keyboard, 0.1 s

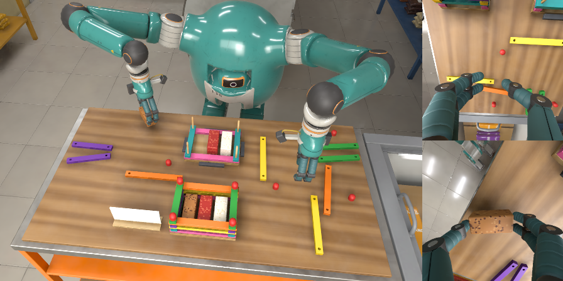R -214 780 830, 0 100 0, 49 0 -87, 71, tips 0 -47 146, 12 42 147, -12 42 147. L 236 687 522, -1 100 -1, 10 1 99, 31, tips 0 24 145, 12 -23 146, -12 -24 147. Base. Camera 839, 0 74 67, 100 0 0

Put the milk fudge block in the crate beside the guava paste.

R> d10 r19 s6 e2 x15 L> x1
